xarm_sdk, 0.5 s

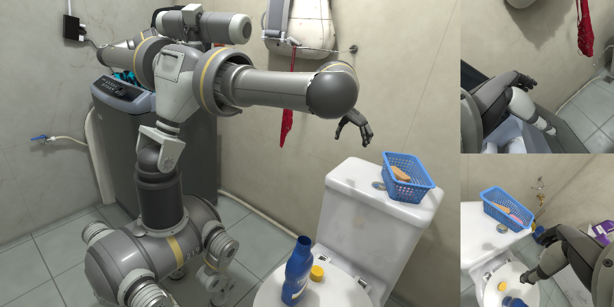R 461 -473 528, 0 0 -100, 35 -94 0, 70, tips 13 -2 104, 18 80 105, 3 80 105, -10 81 102, -24 81 89. L 502 337 592, -3 -13 -99, -99 16 0, 81, tips 13 11 103, 18 -89 104, 3 -90 106, -11 -90 102, -23 -88 86. Camera -371 -748 898, 63 61 -48, 71 -71 2
right.set_servo_cartesian([461.4, -473.0, 528.1, -179.8, -0.1, 20.2])
right.set_gripper_position(735)
right.move_thumb(12.6, -2.0, 104.3)
right.move_index(17.6, 80.5, 105.1)
right.move_middle(3.4, 80.2, 105.2)
right.move_ring(-10.4, 81.3, 102.2)
right.move_little(-23.6, 81.1, 89.4)
left.set_servo_cartesian([501.7, 336.6, 592.4, 179.7, -7.6, -99.4])
left.set_gripper_position(850)
left.move_thumb(13.0, 10.7, 103.2)
left.move_index(17.8, -89.0, 104.2)
left.move_middle(3.3, -89.9, 105.6)
left.move_ring(-10.5, -90.4, 102.3)
left.move_little(-23.5, -87.9, 85.7)

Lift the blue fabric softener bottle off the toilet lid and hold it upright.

right.set_servo_cartesian([417.8, -503.3, 473.0, -179.8, -0.3, -4.9])
right.set_gripper_position(740)
right.move_thumb(12.7, -2.2, 104.3)
right.move_index(17.6, 81.0, 104.9)
right.move_middle(3.4, 79.8, 105.2)
right.move_ring(-10.5, 81.5, 102.3)
right.move_little(-23.7, 81.5, 89.2)
left.set_servo_cartesian([526.4, 173.8, 565.7, 179.7, -12.9, -114.0])
left.move_thumb(13.1, 10.7, 103.4)
left.move_index(17.7, -89.3, 104.7)
left.move_middle(3.4, -90.1, 105.5)
left.move_ring(-10.5, -90.4, 102.4)
left.move_little(-23.1, -87.3, 86.2)
